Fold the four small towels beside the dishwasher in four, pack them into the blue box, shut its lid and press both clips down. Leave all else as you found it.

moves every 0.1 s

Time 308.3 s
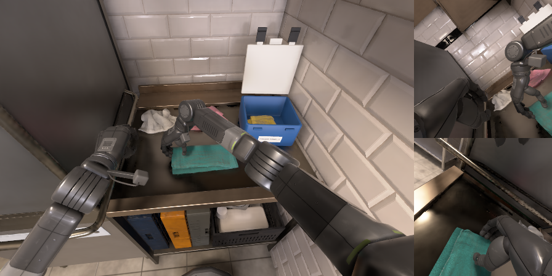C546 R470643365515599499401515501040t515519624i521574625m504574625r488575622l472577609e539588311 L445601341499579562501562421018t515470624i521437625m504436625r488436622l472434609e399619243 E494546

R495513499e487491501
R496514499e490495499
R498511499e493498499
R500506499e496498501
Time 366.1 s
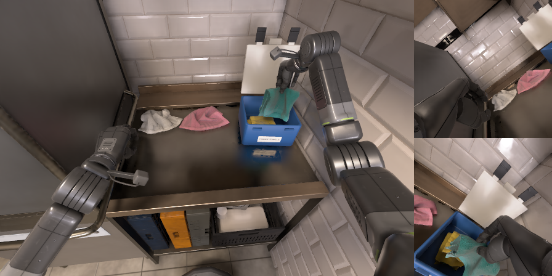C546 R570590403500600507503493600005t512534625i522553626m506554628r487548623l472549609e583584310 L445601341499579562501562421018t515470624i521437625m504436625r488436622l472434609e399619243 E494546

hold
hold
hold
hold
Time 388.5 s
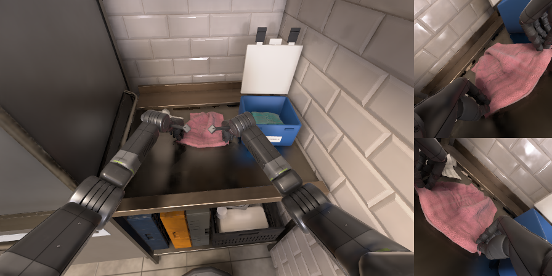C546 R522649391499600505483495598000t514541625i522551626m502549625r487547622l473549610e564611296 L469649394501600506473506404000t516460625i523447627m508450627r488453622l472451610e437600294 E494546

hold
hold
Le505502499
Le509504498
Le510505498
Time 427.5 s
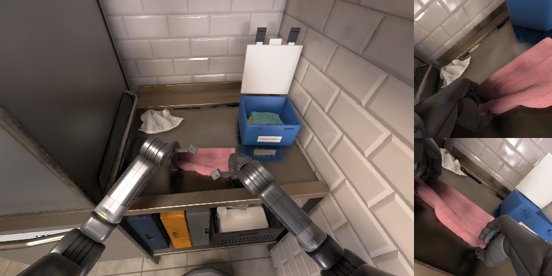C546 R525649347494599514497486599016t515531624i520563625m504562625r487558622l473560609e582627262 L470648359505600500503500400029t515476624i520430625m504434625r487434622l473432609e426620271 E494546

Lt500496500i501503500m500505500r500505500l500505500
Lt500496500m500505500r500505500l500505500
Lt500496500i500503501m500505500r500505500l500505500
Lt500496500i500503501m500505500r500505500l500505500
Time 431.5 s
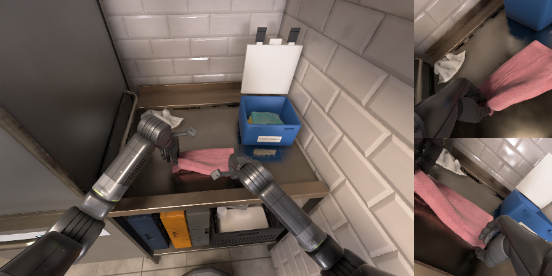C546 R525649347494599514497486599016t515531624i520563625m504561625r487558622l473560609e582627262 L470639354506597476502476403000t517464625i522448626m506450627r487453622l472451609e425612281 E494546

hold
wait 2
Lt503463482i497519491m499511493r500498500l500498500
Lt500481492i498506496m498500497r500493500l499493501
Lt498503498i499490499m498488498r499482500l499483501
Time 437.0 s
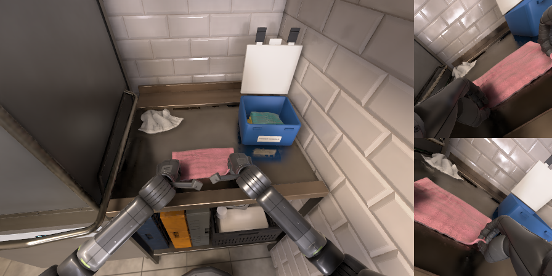C546 R525649349494597524498476597000t516546620i521559624m504554623r487554622l472556609e582628259 L472649342504597524508524403005t516465624i521444625m504446625r488449622l472442609e417626253 E494546

Rt503523488i499481493m501494498r500499500 Lt499497501i500505500m500505500l500504500
Rm501494497r500498500l500498500 Lt499496501i500505500m500506500l500504500
Rt503524487i499481492m500493497 Lt500494500i500505499l500504500
Rt503524487i497481492 Lt500493500i500505499l500505500
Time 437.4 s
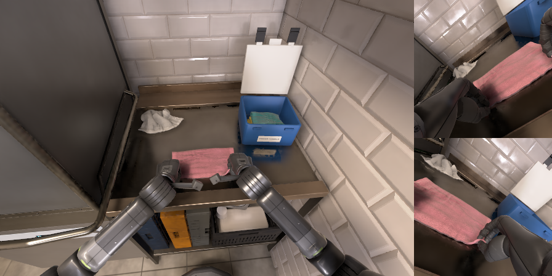C546 R525649349494597524498476597000t517546621i522558625m504553624r487552622l472554610e583628259 L472649342504597525508524403000t515463625i521450626m504450627r488453621l472447609e417626253 E494546

Rt503524487 Lt500491499m500503498
Ri500480492m501493497 Lt500490498
Rr500499500l500499500 Lt500488495i499504498m500506497l501501500
Rt504524487 Lt502475489i498512495m501510495
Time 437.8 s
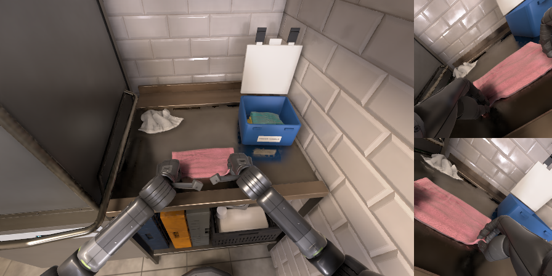C546 R525649349494597524498476597000t516547621i525557625m503553624r487552622l472554610e583628259 L472649342504597525508524403000t516460626i522450625m503450627r488453621l472451609e417626253 E494546

Rt503524487m501492497 Lt504464481i497518491m502513493
R499500501r500499500l500499500 Lt505462479i497519490m502513493
R499500502 Lt505464480i497520490
Ri494482492m501491496r500499500l500499500
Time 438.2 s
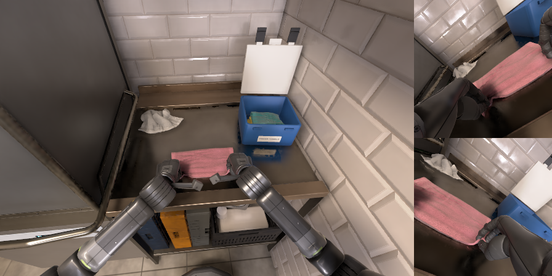C546 R525649350494597524498476597000t516548621i526556625m503553624r487550622l472552610e582628260 L472649342503597525508524403000t514453623i522450626m504452626r488453621l473451609e417626253 E494546

Rt503524486 Lt505469482
R500500500
Ri492484493m502491496r500499500l500499500
hold
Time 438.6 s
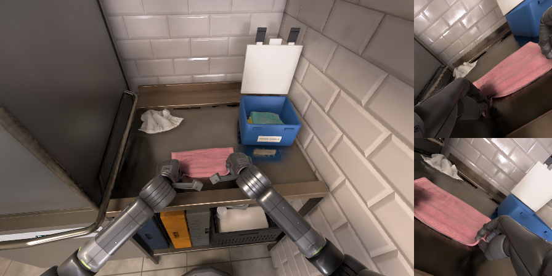C546 R525649350494597524498476597000t516549620i527554625m503553624r487550622l472552610e582628260 L472649342503597525508524403000t515453623i522448626m505452626r488453621l473451609e417626253 E494546

hold
Ri495483492m501490496
Ri495482492
hold
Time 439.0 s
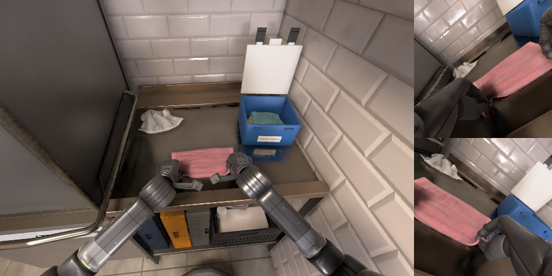C546 R525649350494597524498476597000t517549620i529553625m505553625r487549622l472551610e582628260 L472649342503597525508524403000t515453623i522448626m505452626r488453621l473451609e417626253 E494546

Ri491485493
Rt502524486r500499500l500499500
hold
Ri492484492
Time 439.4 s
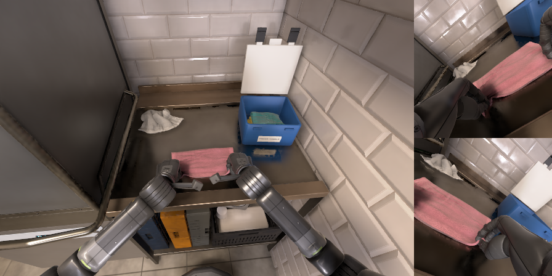C546 R525649350494597524498476597000t516549621i527554625m505553625r487548622l472550610e582628260 L472649342503597525508524403000t515453623i522448626m505452626r488453621l473451609e417626253 E494546

Ri493483492
hold
Ri499479491
Rm501490495
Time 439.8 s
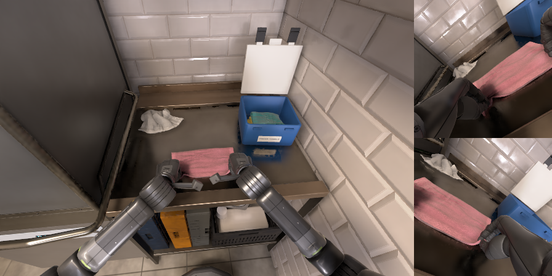C546 R525649350494597524498476597000t514550620i521556626m504553625r487548622l472550610e582628260 L472649342503597525508524403000t515452623i522448626m505452626r488453621l473451609e417626253 E494546

R500499501 L500500500
R500495502499498500500 L499497502499501500500
R501491504498497500500 L499493504498502500500
R501487506497496501500 L498488506497502499500
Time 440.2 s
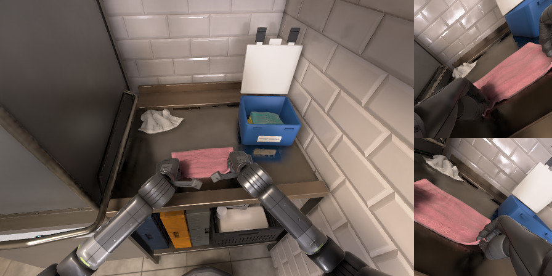C546 R525647351493597523496477597000t515550620i524555626m503553625r487548622l472550610e583627262 L472648343504597523507523403000t515452623i522448626m505454625r488453621l473451609e416625254 E494546

R501485507497495501500 L498484507497502499500
R501483508497494501500e509490517 L498483507497503499500
R501485506497495500500e508490516 L498484506497503499500
R501488504498496500500 L498488504
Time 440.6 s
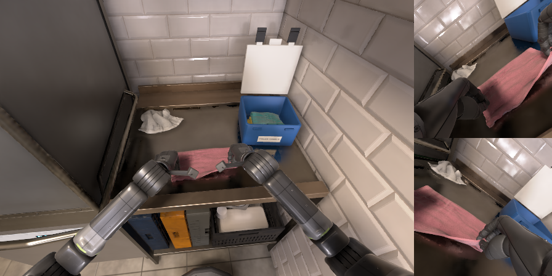C546 R526641353491598517488482598000t515550620i524555626m503553625r487548622l472550610e586624268 L471641346506598518503518402000t515452623i522448626m505454625r488453621l473451609e415623259 E494546

R499493502 L499492503499501500500t500502501i499504499m499497500r500496500l500496500
R500496501500499500500
Lt500501500
Lt501497499i499506498
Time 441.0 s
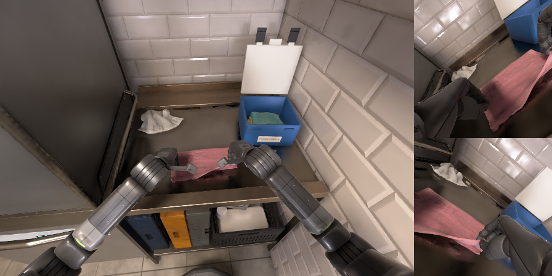C546 R526640354491598516486482597000t515550620i524555626m503553625r487548622l472550610e587623270 L471640346506598517503517402000t515454624i522447627m504452625r488450621l473447609e415622261 E494546

hold
Lt500498499
Lt500502500i499504499m499498501
R500499498 Lt500503500i499503499m499497501
hold
Lt500502500i500503499
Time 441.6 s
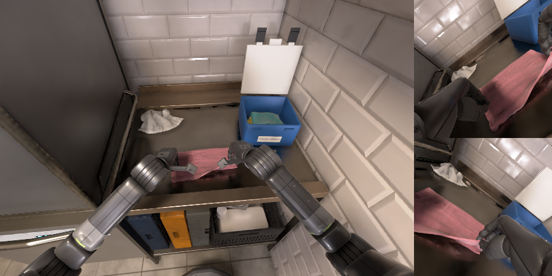C546 R526640354490598516486482597000t515550620i524555626m503553625r487548622l472550610e587623269 L471640346506598517503517402000t514457624i521449626m503450626r488450621l473447609e415622261 E494546

Lt500499499
Lt501497499m500501500
Lt501497499
Lm500501499
Lt501498499
hold
Lt501497499m501501500
Lm500501500
L500501498t501499500i501495502m500499500r500497501l500498500
L500503497498499500500t501507500i501490501m500492500r499491501l499493501
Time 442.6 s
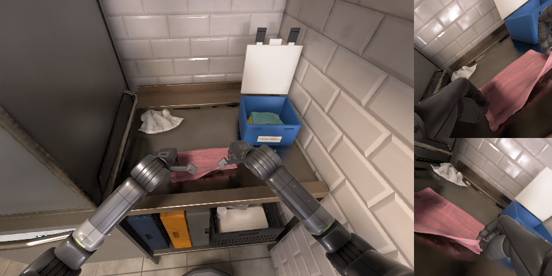C546 R526640354490598516486482597000t515550620i524555626m503553625r487548622l472550610e587623269 L471640346506598517503517402000t513458623i522449626m503449626r488449621l473447609e415622261 E494546

L501505497497499501500t501514500i501490500m500488500r500490500l500488500
L501506496497499501500t500515501i500485501m501488500
L501508495496499501500i499491500m500492500r500492500l500493500
L501508495496498502500t500504501l500495500
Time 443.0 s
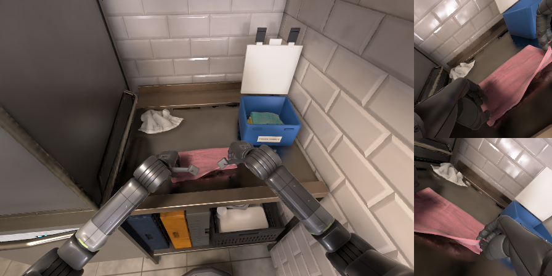C546 R526640354490598516486482597000t515550620i524555626m503553625r487548622l472550610e587623269 L472643344505599512504512401021t514472624i522434627m504437625r488439621l472435609e417622261 E494546

L501508497497499502500t501501500m500498500l500497500
L500508498498499501500
L500509498t501499500i500500499
L500509498i499501499
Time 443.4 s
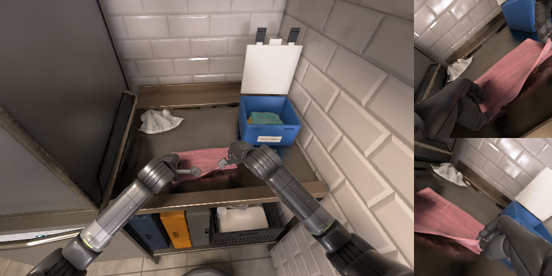C546 R526640354490598516486482597000t515550620i524555626m503553625r487548622l472550610e587623269 L472647343503600509506509401023t515473624i522434626m504435625r487435622l472432609e418623261 E494546

L500507499
L500505499
L500503499
hold
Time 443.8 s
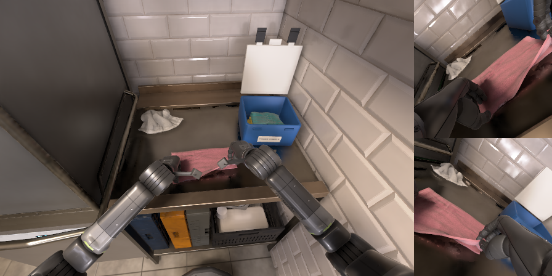C546 R526640354490598516486482597000t515550620i524555626m503553625r487548622l472550610e587623270 L472649344503600509506509401022t515472624i521435625m504435625r487434622l472432609e418624260 E494546

hold
R499499500 Lt501496500i500504500m500504500r500505500l500504500
Li500505500m500505500r500506500l500505500
Lt500496500i500505500m500505500r500506500l500505500
R500499500 Lt500496500i500505500m500505500r500506500l500505500
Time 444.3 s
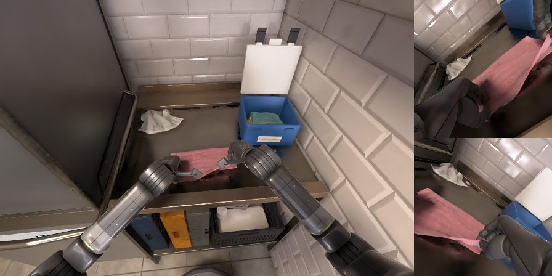C546 R526640354490598516486482597000t515550620i524555626m503553625r487548622l472550610e587623270 L472649344503600509506509401014t515468624i521439625m504439625r487440622l472437609e418624260 E494546

Li500505500m500505500r500506500l500505500
L499502499t500496500i500505500m500505500r500506500l500505500
Lt500496500i500506500m500504500r500506500l500505500
Lt500496500i500506500m500504500r500506500l500505500
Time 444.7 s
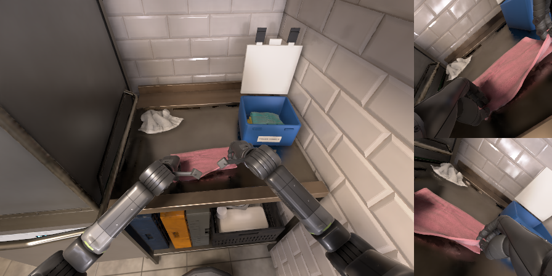C546 R526639354490598516486482597000t515550620i524555626m503553625r487548622l472550610e587623270 L472649344503599510506509401005t515464624i521444626m504445625r487447622l472443609e418624260 E494546

Lt500496500i500506499m500504500r500506499l501505500
Lt500494499i500508498m500505500l501505500
Lt500493499m500505500l500505500
Lt500497499i500503499m500505500l500504500
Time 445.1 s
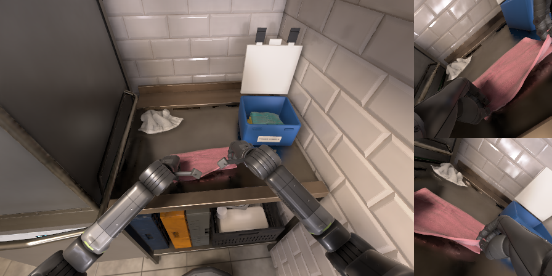C546 R526639354490598516486482597000t515550620i524555626m503553625r487548622l472550610e587623270 L472649344503599510506510401002t515465625i521447626m504448626r487453621l472449609e418624260 E494546

Lt500495499i500504499m500502500
Lt502480493i499512496m501505497
Lt503467485i498519492m501508495
Lt505459479i497522489m501511494
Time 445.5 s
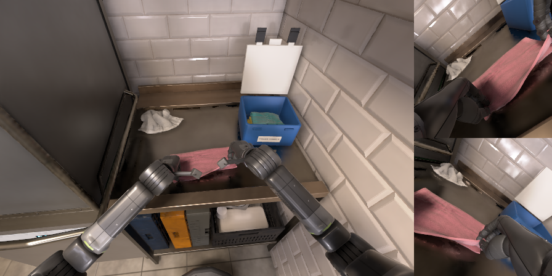C546 R526639354490598516486482597000t515550620i524555626m503553625r487548622l472550610e587623270 L472649344503599510506510401001t515464625i522448626m504449625r487453621l472451609e418624260 E494546

hold
hold
hold
Li497523489
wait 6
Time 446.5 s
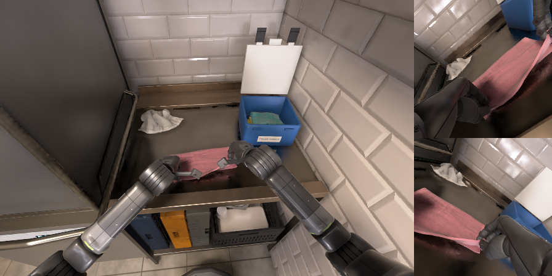C546 R526639354490598516486482597000t515550620i524555626m503553625r487548622l472550610e587623270 L472649344503600510506509401000t515463625i522447626m502450625r487453621l472451609e418624260 E494546

L498498501e496497503
L498494502500501500500
L498489504500502499500
L498485506
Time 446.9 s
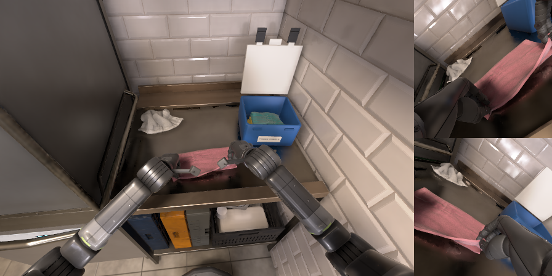C546 R526640354490598516486482597000t515550620i524555626m503553625r487548622l472550610e587623270 L471646345504600509504509400000t515462625i522447626m502450625r487453621l472451609e417622261 E494546

L498483506501501499500
L499484504501502499500
L499487503
L499491502
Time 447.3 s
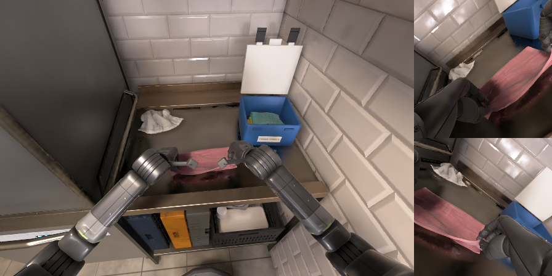C546 R526640354490598516486482597000t515550620i524555626m503553625r487548622l472550610e587623270 L471640347505599510502510401000t516462625i522447626m502450625r487453621l472451609e416621264 E494546

L500496501501500500500
hold
hold
L499499499
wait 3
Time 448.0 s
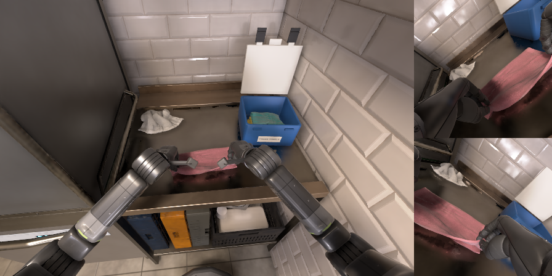C546 R526640354490598516486482597000t515550620i524555626m503553625r487548622l472550610e587623270 L471640347505599511502511401000t516462625i522447626m502450625r487453621l472451609e416620265 E494546

Le510507495
Le520514489
Le526515487
Le526513488
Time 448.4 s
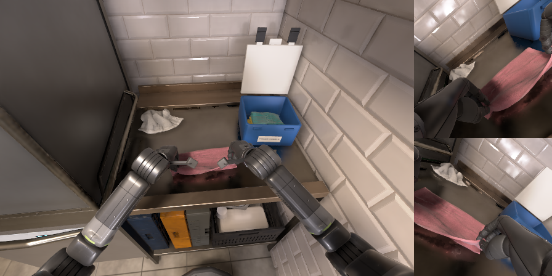C546 R526639354490598516486482597000t515550620i524555626m503553625r487548622l472550610e587623270 L471639347505599511502511401000t516462625i522447626m502450625r487453621l472451609e423625261 E494546

Le518509492
hold
hold
hold
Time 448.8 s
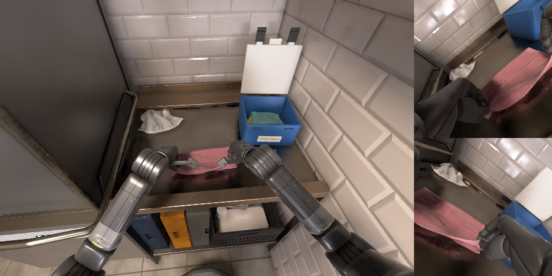C546 R526639354490598516486482597000t515550620i524555626m503553625r487548622l472550610e587623270 L471639347505599511502511401000t516462625i522447626m502450625r487453621l472451609e428627259 E494546

hold
R500495503 L499495503
R499490507500499500500 L499491506e494494510
R499486510 L498487510501501500500e493492513
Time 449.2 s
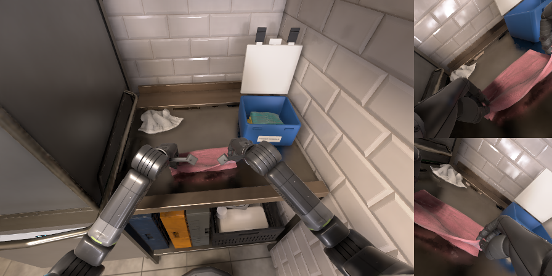C546 R525637356490598516485482597000t515550620i524555626m503553625r487548622l472550610e586622272 L470637349504599511502511401000t516462625i522447626m502450625r487453621l472451609e427626261 E494546

R499484513500498500500 L497486512502501500500e492490514
R499484514 L498485512e494491514
R499484514500499500500 L498485512502501500500
R499485514500498500500 L498486513
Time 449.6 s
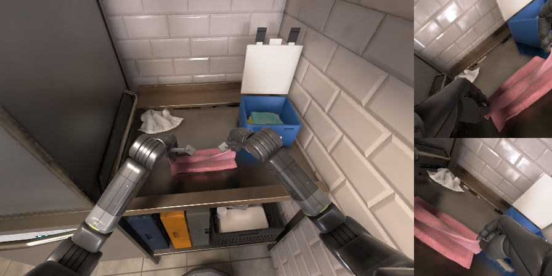C546 R525630362490598516483483597000t515550620i524555626m503553625r487548622l472550610e585619278 L470631355505599514501514401000t516462625i522447626m502450625r487453621l472451609e425622267 E494546

R498487516 L497488515
R498489518 L497490516502500500500
R498491518 L497492516
R498491518 L497492517502500499500
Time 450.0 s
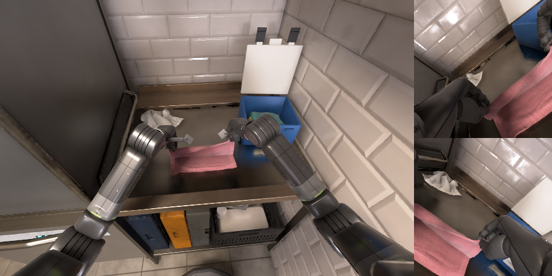C546 R525626370490598515482483597000t515550620i524555626m503553625r487548622l472550610e582616285 L468627362505599515500515401000t516462625i522447626m502450625r487453621l472451609e426619272 E494546

R498492519501499500500 L497492518
R498493519 L497494517501500500500e496489514
R498494519500499500500 L498495517502500501500e491486515
R498496519 L497497517e494488513
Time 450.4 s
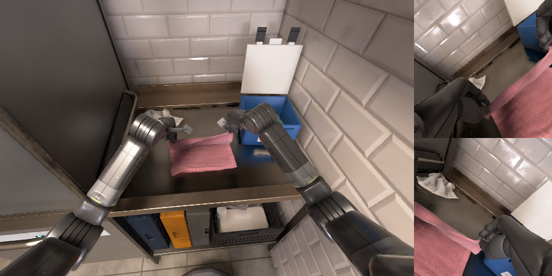C546 R524624379489598515481483597000t515550620i524555626m503553625r487548622l472550610e579612291 L467625371504598517501517402000t516462625i522447626m502450625r487453621l472451609e424614278 E494546

R498499519 L497499517e501491510
R498501519501500499500 L497502517
R498502520 L498503517
R498503520 L498503517e500490511
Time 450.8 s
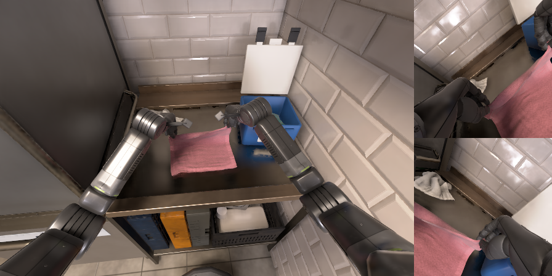C546 R523625388490598515480483597000t515550620i524555626m503553625r487548622l472550610e575609296 L467627379505598517500517401000t516462625i522447626m502450625r487453621l472451609e426611282 E494546

R498502519 L497502516e495486512
R498501514501500499500 L497502512e496489509
R498500508 L498501508
R500500503
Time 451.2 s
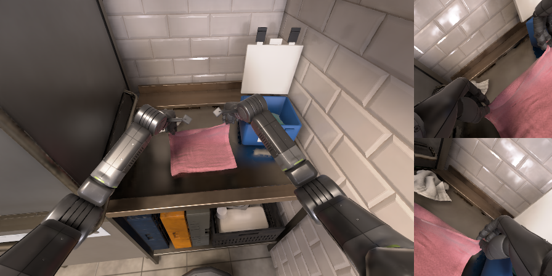C546 R522626394491598516480483596000t515550620i524555626m503553625r487548622l472550610e572606299 L466628384505598517501517402000t516462625i522447626m502450625r487453621l472451609e424607286 E494546

hold
hold
hold
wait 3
L500499499
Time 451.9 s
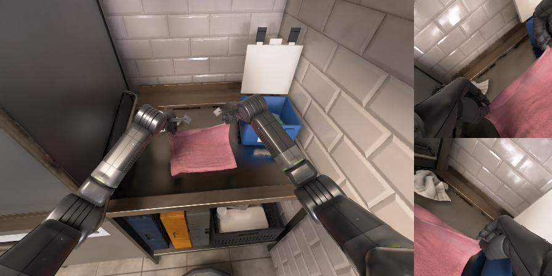C546 R522626394491598516480482596000t515550620i524555626m503553625r487548622l472550610e572606299 L466628384505598518501518402000t516462625i522447626m502450625r487453621l472451609e424607286 E494546

Le510506498
Le520512495
L500499499e524513494
R500498499 Le525511495
